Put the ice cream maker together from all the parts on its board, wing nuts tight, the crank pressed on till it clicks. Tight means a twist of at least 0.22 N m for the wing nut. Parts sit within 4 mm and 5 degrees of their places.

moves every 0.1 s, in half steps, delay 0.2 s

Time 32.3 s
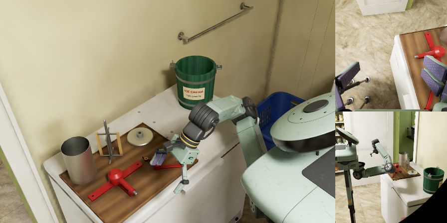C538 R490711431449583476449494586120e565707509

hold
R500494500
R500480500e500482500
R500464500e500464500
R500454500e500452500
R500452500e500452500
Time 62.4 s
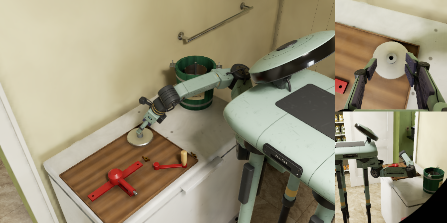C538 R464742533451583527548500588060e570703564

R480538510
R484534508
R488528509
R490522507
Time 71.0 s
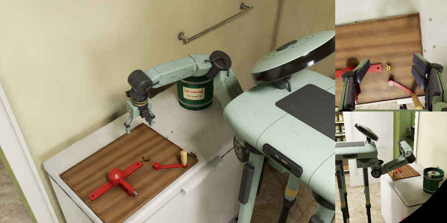C538 R457727505492599513579498561088e537680549

R436540396486488489500
R438542397486488492500
R444542409489490494500
R455542428491494498500
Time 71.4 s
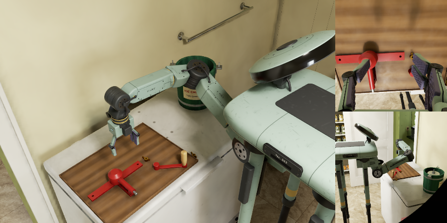C538 R445734486499600504574498568088e516685539

R471536452494496501500
R483528477
R493514492
R498506499
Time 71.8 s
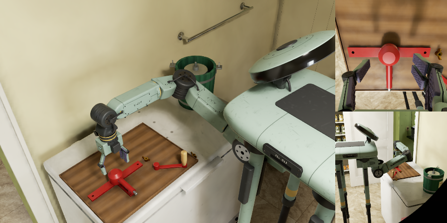C538 R438741474500600500571499570088e507689532

hold
hold
R500522500
R500544500
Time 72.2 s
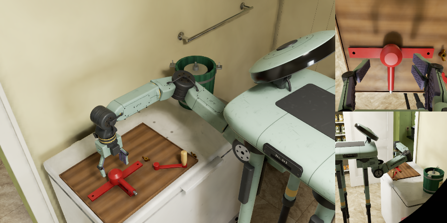C538 R438742474500600500571500570088e507690533

R499554502
R500546500
R502540501
R500530500
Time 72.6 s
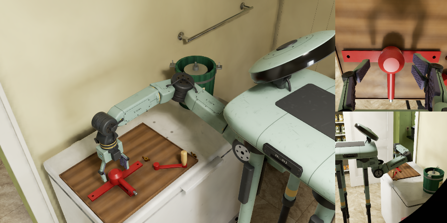C538 R438752474500600500571500570088e506694534

R500520500
R500510500500500500460
R500504500500500500460
R500502500500500500460
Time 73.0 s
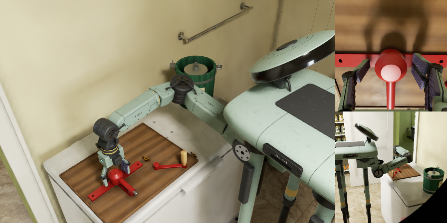C538 R438756474500600500571500570087e506696534

R500502500500500500460
R500500500500500500460
R500500500500500500460
R500500500500500500460
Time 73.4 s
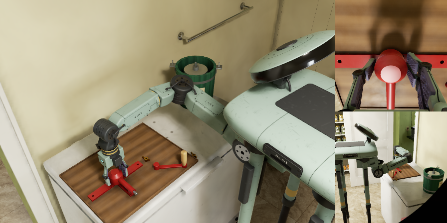C538 R438757474500600500571500570057e506696534

R500500500500500500490
R500500500500500500490
R500500500500500500490
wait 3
R502478504500502500500
R506454509500504500500e510484503
R521430531500506500500e529474518
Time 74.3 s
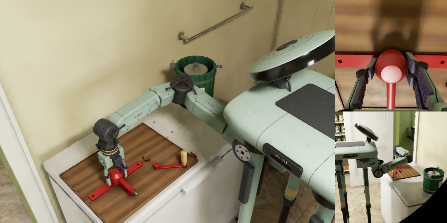C538 R438756474500600500572500570057e506696535

R540420553500510500500
R554424577500514500500
R561434587498516499500
R567442597498520499500
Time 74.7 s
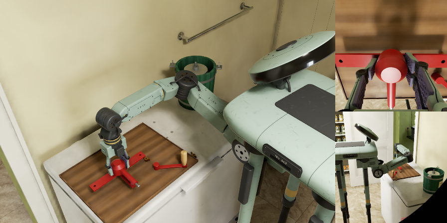C538 R444744482499600500575501566057e516689541

R568446595498522499500
R568446595501522498500
R571444598501524498500e596488536
R571444598498524499500e595492530
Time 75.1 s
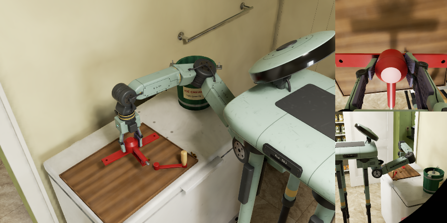C538 R457733502499600500584501554057e536684551

R571444595498524499500
R569440591500526497500
R570434589501526498500
R569434588500526500500
